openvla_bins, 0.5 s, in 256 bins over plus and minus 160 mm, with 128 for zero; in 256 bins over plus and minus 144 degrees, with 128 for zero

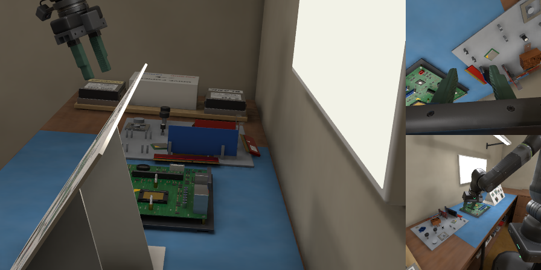R -218 -134 1382, 33 92 22, 48 -36 80, 47. Base. Camera 1171, 7 -96 -26

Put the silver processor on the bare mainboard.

213 190 161 142 150 157 108 128 128 128
